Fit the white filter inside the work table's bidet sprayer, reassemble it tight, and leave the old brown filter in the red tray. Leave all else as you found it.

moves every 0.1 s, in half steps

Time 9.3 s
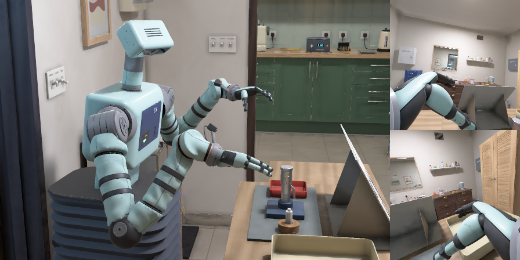C514 R544624626572554545560486421080t513490603i518589604m503590605e454660602 L558606764532545417410542488080t513510603i518411604m503411605e476650819

R497498499 L497496499t500499500
L499498494503504498500t500494501i500506501m500506500
L501500483507508496500t500489501i500511501m500512500
L506502468513516494500t500492501i500512501m500512500
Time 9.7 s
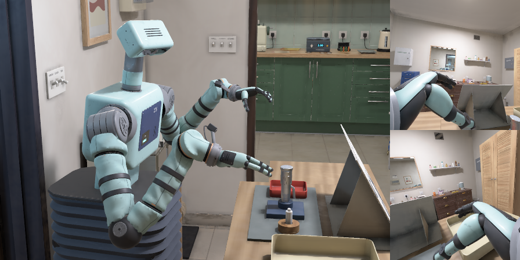C514 R544624626572554545560486421080t513490603i518589604m503590605e454660602 L558607761529548417410544494071t513503604i518419606m503418605e478649819

L509504454518524491500t500494500i500504500m500506500
L512506448520528490500t500495500i500504500m500505500
L511506446521528489500e555484494
L508506445521530489500t500494500i500504500e558484492
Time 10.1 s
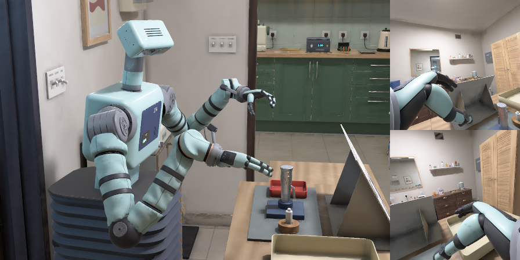C514 R544624626571554545560486421080t513490603i518589604m503590605e454660602 L561609750516559421415550520060t513497605i518425606m503425605e488646819

R497496499 L508504445521530489500t500484500i500510500m500506500e558480492
L511504446521528489500t500496500i500502500m500502500
L511506446521528489500t500503500i500498500m500499500
L510506444521528489500
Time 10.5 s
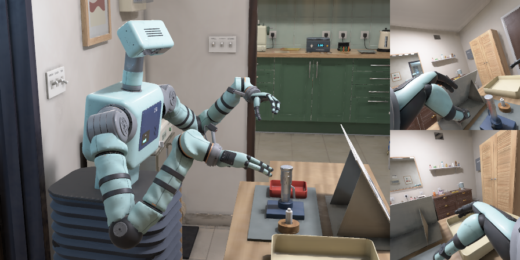C514 R544624626572554545560486421080t513490603i518589604m503590605e454660602 L563612738504570429427550546053t513492605i518427606m503427605e501641817

L510504444521528489500m500498500
L510504444521530489500
L510506444521530489500e562478463
L510506444521528489500e562478459
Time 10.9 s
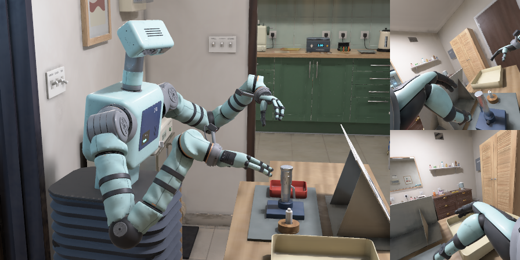C514 R544624626572554545560486421080t513490603i518589604m503590605e454660602 L566614726495581442444546569057t513496605i518426606m503425605e515635811

L509504443521528489500e561476457
L507504444520528487500
L507504444520528487500
L509506443521528489500
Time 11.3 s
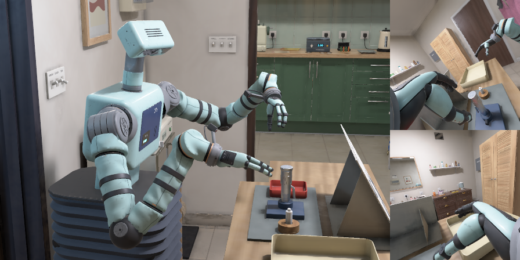C514 R544624626572554545560486421080t513490603i518589604m503590605e454660602 L568616714492590457465537586057t513496605i518425606m503425605e527629801

L509506443521528489500
L508506445521528489500
L508506445521528489500
L507506444520528487500
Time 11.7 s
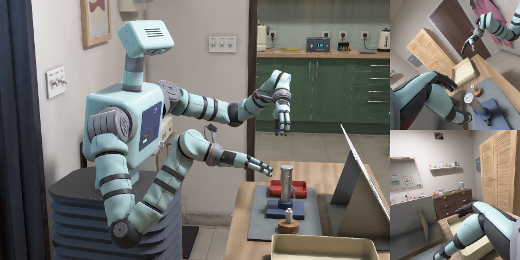C514 R544624626572554545560486421080t513490603i518589604m503590605e454660602 L571619702491596475488524596057t513496605i518425606m503425605e538622788

L507506444520528487500
L507506444520528487500
L507506444520528487500
L508514448521526489500
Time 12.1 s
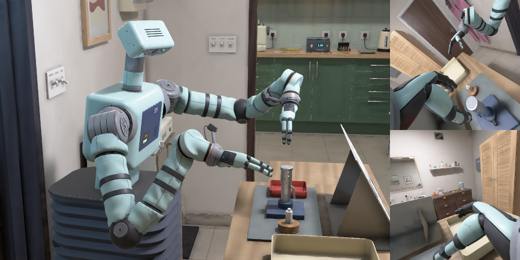C514 R544624626572554545560487421080t513490603i518589604m503590605e454660602 L573621690496600492511508599057t513496605i518425606m503425605e544615772

L506530454520524490500
L503536467512516493500e501508450
L500532488504506495500e495522477
L498520501
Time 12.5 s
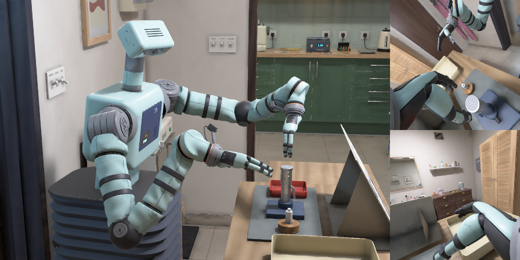C514 R544624625572554545560487421080t513490603i518589604m503590605e454660602 L574629685500600501521499598057t513496605i518425606m503425605e545615761

L498506504
L498500504
hold
hold
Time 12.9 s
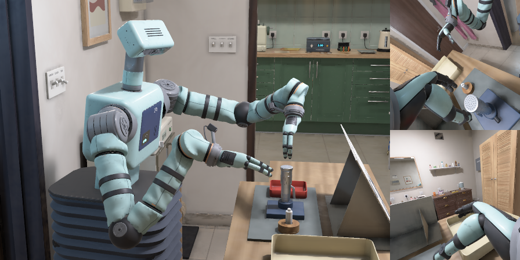C514 R544624625571554545560487421080t513490603i518589604m503590605e454660602 L574630685500600500521500598057t513496605i518425606m503425605e545616762

hold
L497496502
L495494503
hold
hold
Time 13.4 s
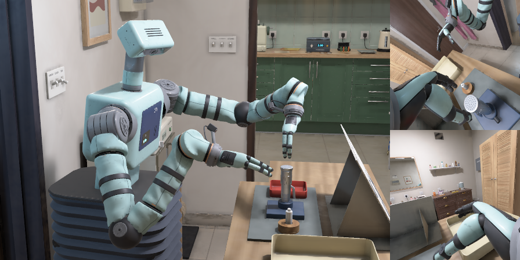C514 R544624626572554545560487421080t513490603i518589604m503590605e454660602 L574629685500600500521500598057t513496605i518425606m503425605e545615762

Li500499500m500501500
L498504501500506500500m500501500
L498512501500514500500t500490500i500505500m500503500
L496522500498522501500t500498500i500501500m500502500
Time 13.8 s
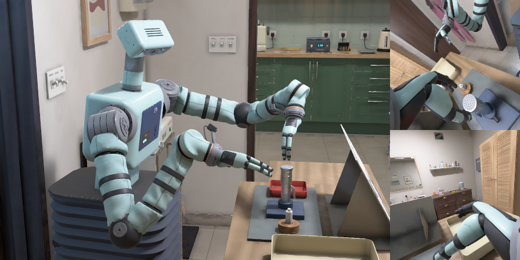C514 R544624625572554545560487421080t513490603i518589604m503590605e454660602 L574632685500600500528500596052t513492605i518427606m504427605e545616761

L496530500498526501500t500498500i500503500m500502500
L497532499500530500500t501488498i500508499m500506499
L497530499502530499500t500501500i500502500m500501500
L497528499500530500500
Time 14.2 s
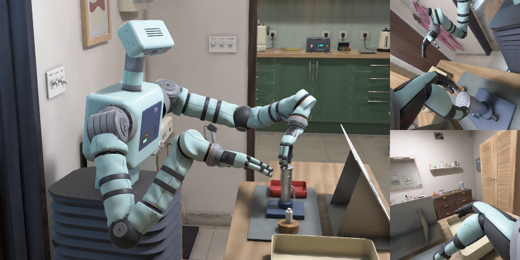C514 R544624625572554545560487421080t513490603i518589604m503590605e454660602 L574639685500600500549500587043t513487604i518432605m504431605e544618757

L498528501499530498500
L498528501499530498500i500498500
L497528502500530500500
L497520502500524500500
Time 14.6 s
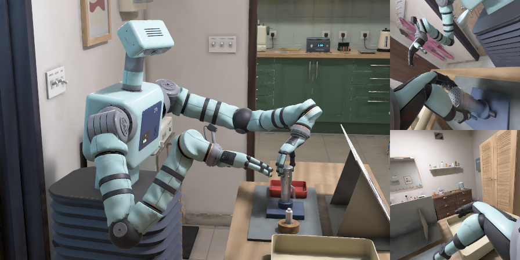C514 R544624625572554545560487421080t513490603i518589604m503590605e454660602 L574646684499600499567501574051t513492605i518429606m504429605e544619752

L498512501500516500500
L498506501
L497500502502502499500
hold
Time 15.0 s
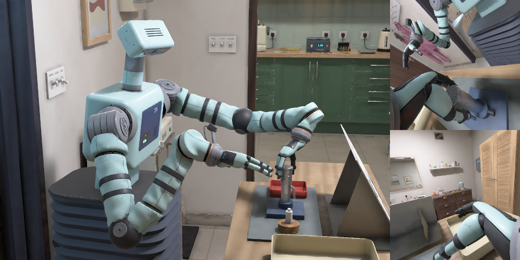C514 R544624625572554545560487421080t513490603i518589604m503590605e454660602 L574648684500600500571500570051t513492605i518429606m504429605e543619750

hold
L499496503t500498500i500502500m500503500
Lt500496500i500504500m500505500
L499496503500498500500m500505500
Lt500496500i500504500m500505500
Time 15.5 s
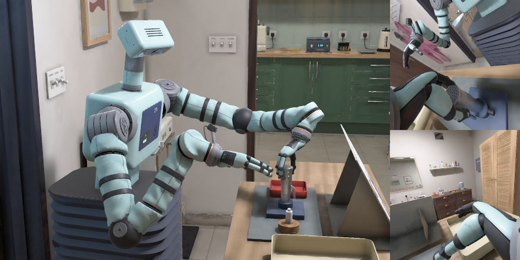C514 R544624625572554545560487421080t513490603i518589604m503590605e454660602 L574647685500600500570500571044t513489605i518432606m504434605e543619750

L497498502499498498500t500496500i500505500m500505500
Lt500496500i500505500m500505500
L498496504500498500500t500496500i500506500m500505500
Lt500496500i500506500m500505500
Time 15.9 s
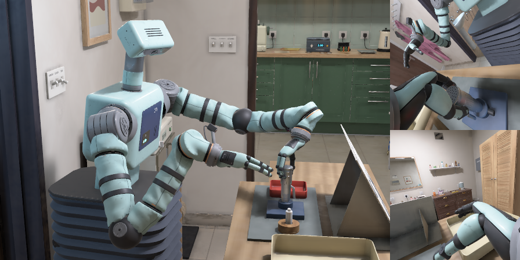C514 R544624625572554545560487421080t513490603i518589604m503590605e454660602 L574647685500600500570500572034t513485605i518438606m504439605e543619750

L498498501500498500500t500495500i500506500m500505500
L498498501500496500500t500495500i500501500m500500499
L499498503500488500500t500494499i500505499m500502499
L499498503500476500500t501481495i499513496m500506498
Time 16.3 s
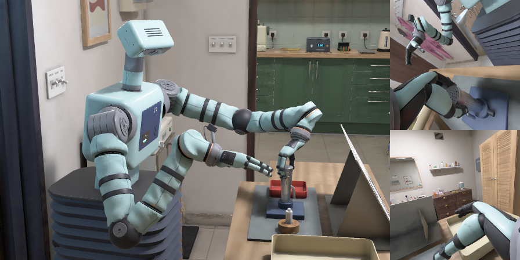C514 R544624625572554545560487421080t513490603i518589604m503590605e454660602 L574647685500600500564500577030t512483605i518440606m504440605e543620751

L499498503500466500500t503471490i499521493m500511497
L499496503498456501500t504469488i499522492m500512496
L499496503498442501500t506468488i499523492m500513496
L501496502500430500500e488532545
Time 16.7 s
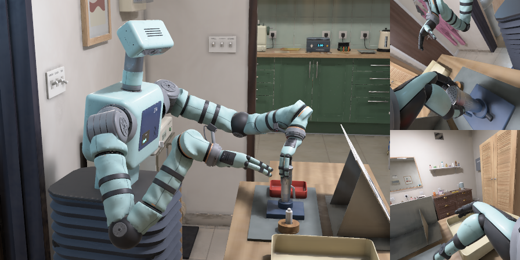C514 R544624626572554545560487421080t513490603i518589604m503590605e454660602 L574648685499600500532500595026t507480604i521442605m503441605e542625759

L500496500499418498500t510470488m501514495
L501496502499408498500t513470488
L501496502500404500500e491512534
L501496502500402500500t513469488
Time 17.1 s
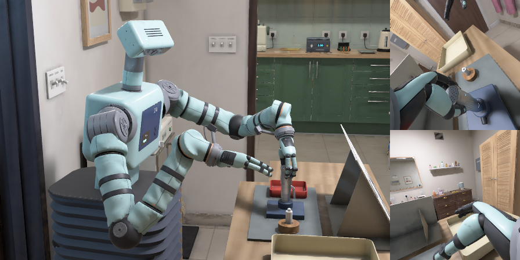C514 R544624625572554545560487421080t513490603i518589604m503590605e454660602 L574647685500600501465499594026t511481604i521442605m503442605e540629768

L498498504500404500500
L497498502500404500500m501511496e503498486
L496498500500404500500
L496498500500404500500
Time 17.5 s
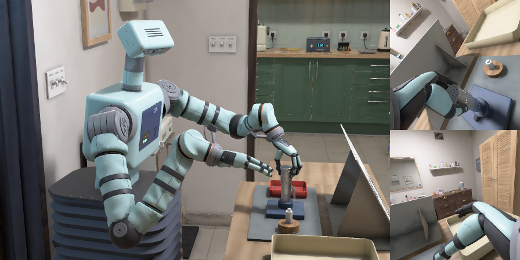C514 R544624626572554545560487421080t513490603i518589604m503590605e454660602 L574647685499600500411499546027t514481604i521441605m503443605e541628767

L496498500502404499500i496524491
L496498500502406499500
L494498499502406499500e511458431
L496498498503408501500e524404440
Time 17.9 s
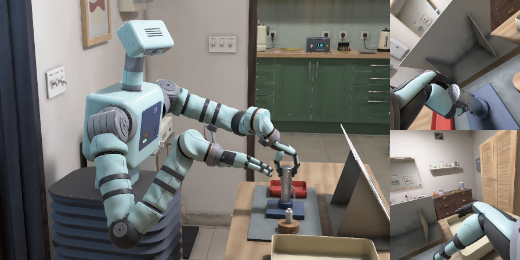C514 R544624626572554545560487421080t513490603i518589604m503590605e454660602 L574648685500600499403500477027t514481604i521441605m503442605e543622754

L496498498503424501500e523378450
L493500497501440502500e512344452
L494498499501448502500e493324443
L498498501501456502500t506470489e474356436
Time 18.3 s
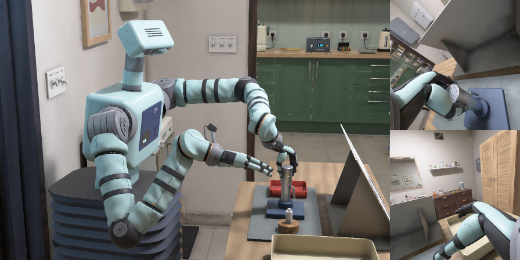C514 R544624626572554545560486421080t513490603i518589604m503590605e454660602 L573648685500600500423500437026t515480604i521441606m503442605e545589743

L501496502500470500500e471410447
L501496502500486500500
hold
hold
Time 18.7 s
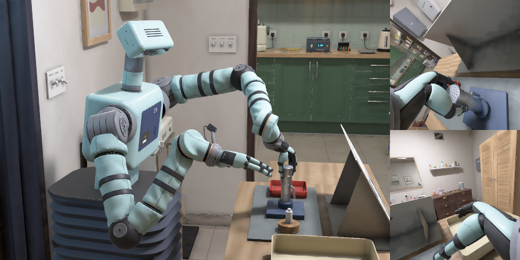C514 R544624625572554545560487421080t513490603i518589604m503590605e454660602 L574647685500600500429500430027t515481604i521441605m503443605e542578736

L499498503
Lt504468488
hold
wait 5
Lt503475492i496520493m501508497
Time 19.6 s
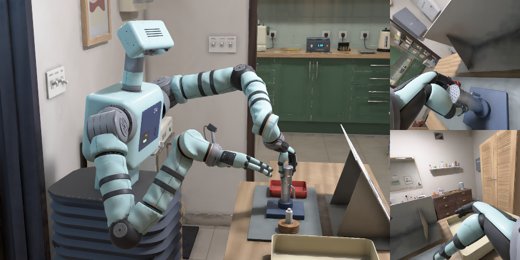C514 R544624625572554545560487421080t513490603i518589604m503590605e454660602 L574647685500600500429500430027t515482604i521441605m503443605e542578737

L498498501t501491498i498506498m500503499
Lt500501500i501500500m500499500
L498498501498502501500t500501500i501499500m500499500
L498496501498504501500t500502500i501499500m500498500
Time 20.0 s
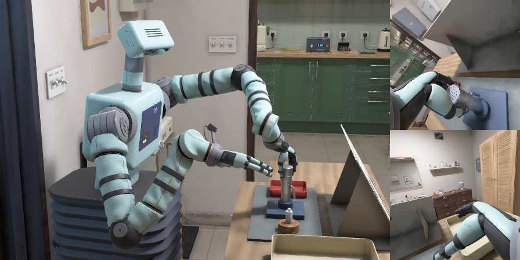C514 R544624625572554545560487421080t513490603i518589604m503590605e454660602 L574647685500600500429500430030t514484605i521439606m502441605e542578737

L498498501500506500500t500502500i500498500m500498500
L498498501500510500500t500505500i500495500m501494500
L499496503499518498500t499504500i498494500m501493500
L499496503499540498500t499502500i498497500
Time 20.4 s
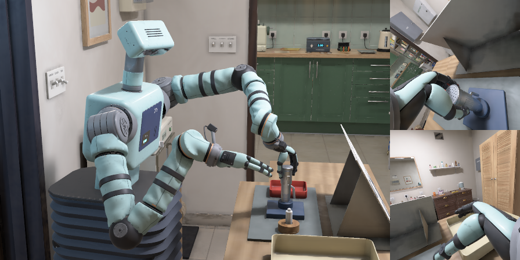C514 R544624625572554545560487421080t513490603i518589604m503590605e454660602 L574647685500600500423500437039t514487605i521435606m503436605e542578739

L499498503500560500500t499499500i498500500m500499500
L499498506500576500500m500501500
L500498504500586500500i499501500
L499498503498590501500t499499500
